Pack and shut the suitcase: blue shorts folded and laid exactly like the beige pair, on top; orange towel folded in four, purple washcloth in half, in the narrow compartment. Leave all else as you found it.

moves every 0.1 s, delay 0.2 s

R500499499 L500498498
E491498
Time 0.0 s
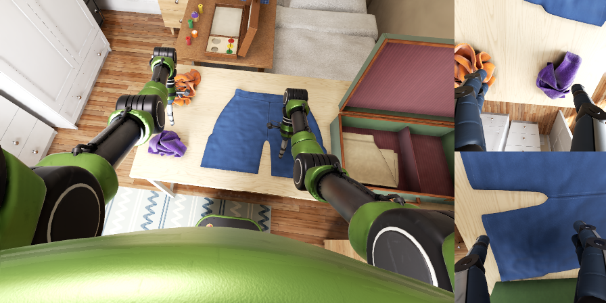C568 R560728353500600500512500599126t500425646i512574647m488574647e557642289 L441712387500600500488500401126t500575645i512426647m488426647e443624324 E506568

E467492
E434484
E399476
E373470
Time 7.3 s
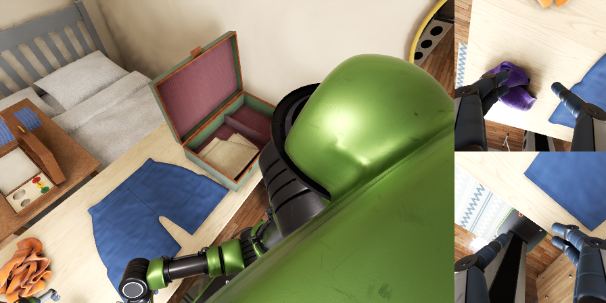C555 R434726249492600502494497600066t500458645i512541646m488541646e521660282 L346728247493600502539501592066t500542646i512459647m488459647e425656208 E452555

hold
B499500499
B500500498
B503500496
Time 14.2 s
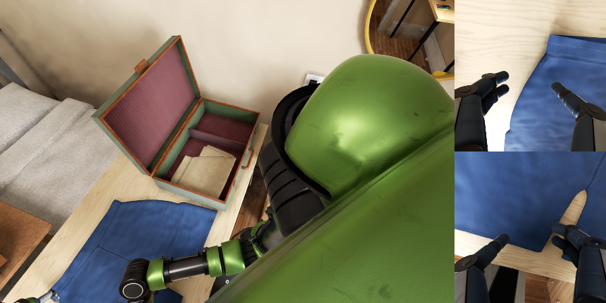C555 R434727248492600502494497600066t500458645i512541646m488541646e522660280 L347728245493600502539501592066t500542646i512459647m488459647e426656207 E452555

L501499500 E535507
E569514
E603520
E631526
E649529
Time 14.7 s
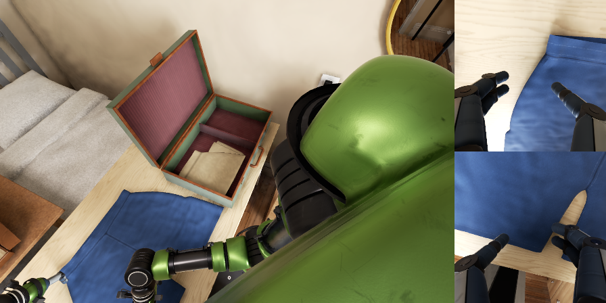C557 R436726255492600503505497600066t500458645i512541646m488541646e527659278 L349727262493600503549501587066t500542646i512459647m488459647e424656215 E458556

E656531
E650529
E633526
E605520
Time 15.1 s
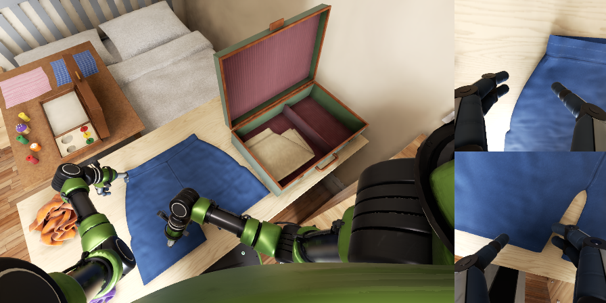C563 R458724286495600507558497581066t500458645i512541646m488541646e547657256 L388726339496600506588501547066t500542646i512459647m488459647e426654259 E491563

E568514
hold
hold
hold
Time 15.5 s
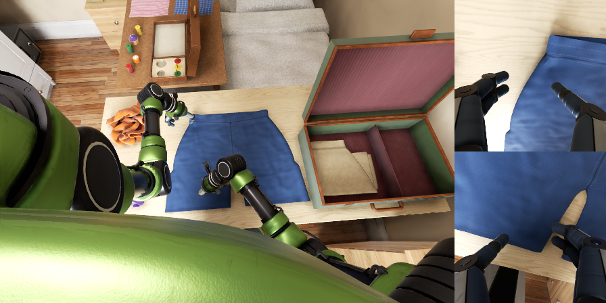C569 R487723300499600508590497544066t500458645i512541646m488541646e551656232 L450724379499600507600501500066t500542646i512459647m488459647e446652291 E519568

hold
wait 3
R500503499e500504501 L501502499e500504501
R500510499e500511501 L501510499e500511501
R500518499e500519500 L500518499e500519501
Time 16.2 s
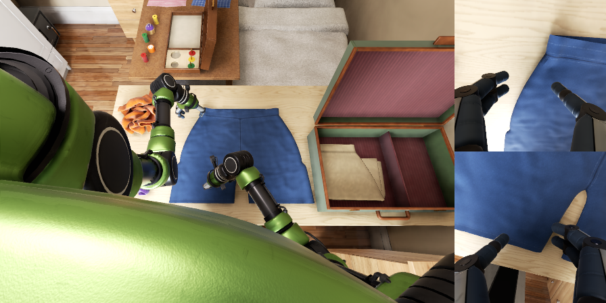C569 R491723301499600508592497540066t500458645i512541646m488541646e551656229 L458724382499600507600501495066t500542646i512459647m488459647e449652294 E522569

R501522499e500524500 L500522499e500523501
R501520499e500522500 L500520499e500521500
R501512499e500514500 Le500514500
hold
